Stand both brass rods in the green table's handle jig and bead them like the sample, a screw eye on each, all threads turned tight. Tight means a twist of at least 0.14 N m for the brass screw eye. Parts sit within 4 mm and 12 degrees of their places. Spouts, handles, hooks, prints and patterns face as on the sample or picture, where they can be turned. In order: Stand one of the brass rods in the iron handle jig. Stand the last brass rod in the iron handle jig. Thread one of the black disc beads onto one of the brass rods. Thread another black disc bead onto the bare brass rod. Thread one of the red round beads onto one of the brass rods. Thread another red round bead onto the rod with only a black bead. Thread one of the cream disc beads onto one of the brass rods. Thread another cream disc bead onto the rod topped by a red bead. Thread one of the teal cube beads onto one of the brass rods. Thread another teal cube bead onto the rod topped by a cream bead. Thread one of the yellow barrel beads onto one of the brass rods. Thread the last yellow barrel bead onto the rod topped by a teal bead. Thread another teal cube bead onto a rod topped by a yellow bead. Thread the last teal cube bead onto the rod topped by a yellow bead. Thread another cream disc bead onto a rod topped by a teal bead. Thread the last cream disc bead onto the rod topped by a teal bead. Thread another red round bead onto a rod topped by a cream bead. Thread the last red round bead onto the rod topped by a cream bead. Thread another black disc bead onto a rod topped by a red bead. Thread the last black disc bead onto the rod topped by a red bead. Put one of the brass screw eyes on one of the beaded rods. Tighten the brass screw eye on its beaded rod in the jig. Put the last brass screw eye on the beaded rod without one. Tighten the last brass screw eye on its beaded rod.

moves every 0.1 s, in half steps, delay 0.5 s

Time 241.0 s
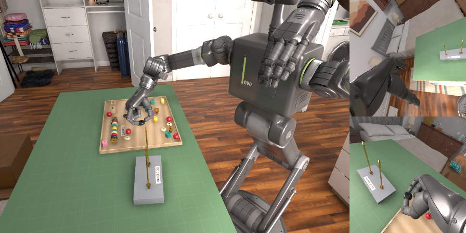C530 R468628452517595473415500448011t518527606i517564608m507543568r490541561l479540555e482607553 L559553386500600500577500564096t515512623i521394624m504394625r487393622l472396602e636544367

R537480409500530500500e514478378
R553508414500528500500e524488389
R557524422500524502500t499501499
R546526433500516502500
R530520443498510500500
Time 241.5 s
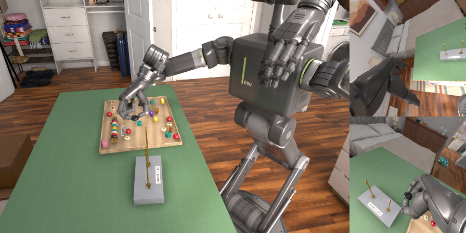C530 R466610431510595471405500468011t518527606i517564608m507543568r490541561l479540555e476603521 L559553386500600500577500564096t515512623i521394624m504394625r487393622l472396602e636544367

R513510462498504500500
R503502482
hold
hold
hold
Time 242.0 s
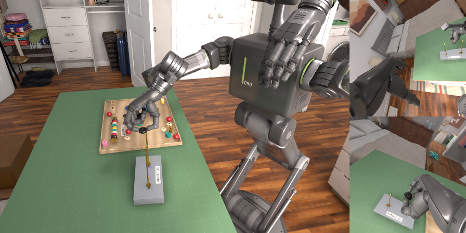C530 R477611410503595470401500489011t517527606i517564608m507543568r490541561l479540555e481601496 L559553385500600500577500564096t515512623i521394624m504394625r487393622l472396602e636544367

hold
hold
R500498504
R500498506
hold
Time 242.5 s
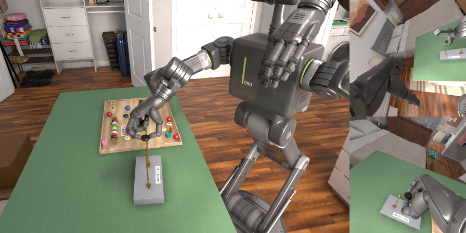C530 R478612405503595469400500491012t517527606i517564608m507543568r490541561l479540555e483601491 L559553386500600500577500564096t515512623i521394624m504394625r487393622l472396602e636544367

hold
hold
R502500488
R503502474
R503506470
R501508478
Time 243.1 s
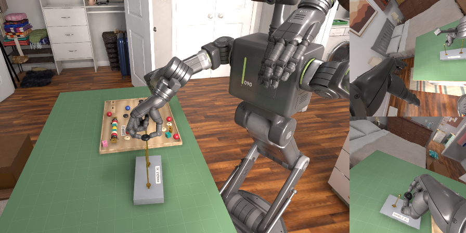C530 R478612405503595469400500490012t517527606i517564608m507543568r490541561l479540555e483601491 L559553386500600500577500564096t515512623i521394624m504394625r487393622l472396602e636544367

R500508490
R500508498
R500512504
R500514504
hold
R500502502
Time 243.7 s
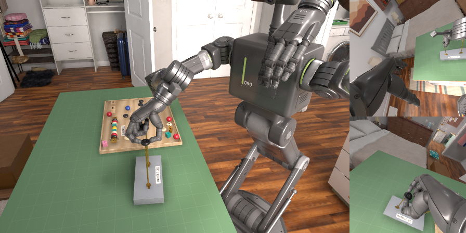C530 R478613400503595469400500490012t517527606i517564608m507543568r490541561l479540555e485601487 L559553385500600500577500564096t515512623i521394624m504394625r487393622l472396602e636544367

hold
hold
R500518504
R500540504e500516510
R500566502
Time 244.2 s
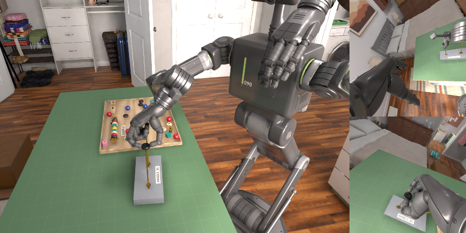C530 R479616399503595469400500490012t517527606i517564608m507543568r490541561l479540555e485602488 L559553386500600500577500564096t515512623i521394624m504394625r487393622l472396602e636544367

R500578502
R500588502
R500592502
R500588502
R500584502e512534514
R500570502e508524512
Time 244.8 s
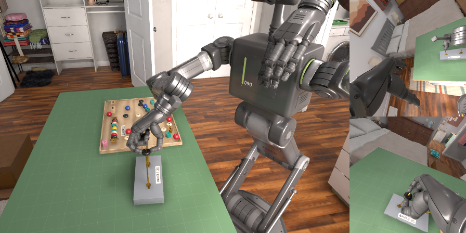C530 R478623399503595469400500491012t517527606i517564608m507543568r490541561l479540555e485605489 L559553386500600500577500564096t515512623i521394624m504394625r487393622l472396602e636544367

R500554504
R500530504
hold
hold
hold
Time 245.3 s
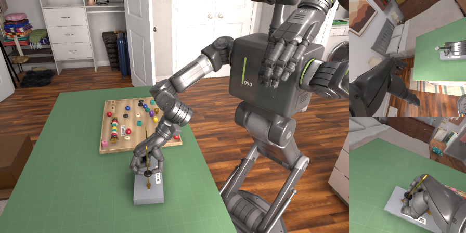C530 R479645399503595469400500490012t517527606i517564608m507543568r490541561l479540555e488616493 L559553386500600500577500564096t515512623i521394624m504394625r487393622l472396602e636544367

hold
hold
R498496502
hold
hold
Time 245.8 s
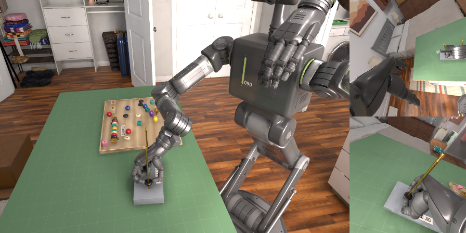C530 R479652399503595469400500490012t517527606i517564608m507543568r490541561l479540555e489619494 L559553386500600500577500564096t515512623i521394624m504394625r487393622l472396602e636544367

R500498502
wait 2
R500500502i500498499
R500502502t499500500i500499500
R500504502t500499500i500501500
R500504502t500498500i500502500
R500504502t500496500i499505500m500500501
R500498504t499494500i499508499m500500503r500500502l500500502
R500474512t499496500m500500504r500499503
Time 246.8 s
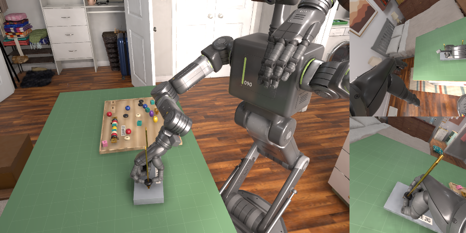C530 R478652399503595469400500490012t517527606i517564608m507543568r490541561l479540555e489619494 L559553386500600500577500564096t515512623i521394624m504394625r487393622l472396602e636544367

R497442518t500498500m500500504r500499503
R497408516r500500502l500500502
R500390510r500500502e480452487
R500378506e481442479
R500378506m500500501e485440476
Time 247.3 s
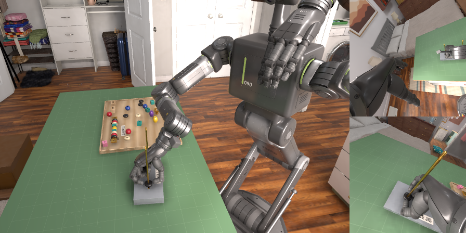C530 R478653399503595469400500490018t517523606i517569608m507543570r490541562l479540555e490619494 L559553386500600500577500564096t515512623i521394624m504394625r487393622l472396602e636544367

R500378508l500499501e487438476
R495382516500502500500e489440482
R484412548500512500500e484458505
R473446583500520500500l501500501e473470541
R465480609500526500500e459468579
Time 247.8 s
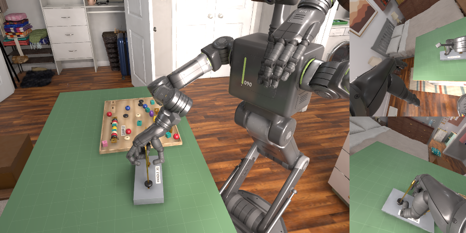C530 R478633402503595469400500491022t517521606i517573607m507543574r490540566l478540558e485611493 L559553386500600500577500564096t515512623i521394624m504394625r487393622l472396602e636544367

R460496617500528500500e455456599
R460516617500530498500e461454605
R460528615500530498500e471458605
R462536611502530498500e479456605
R465540609502530500500e487456602
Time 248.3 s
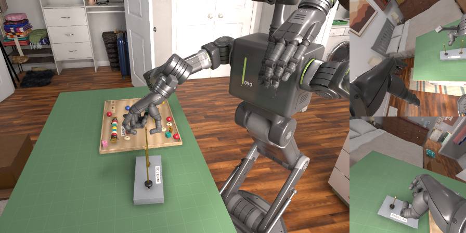C530 R476610410500595469400500497022t517521606i517573607m507543574r490540566l478539559e481599494 L559553385500600500577500564096t515512623i521394624m504394625r487393622l472396602e636544367

R465544607500530500500e495468598
R465546609500530500500e503494592
R463544607500528498500e509508590
R463546607502528498500e513510588
R463546607502530500500
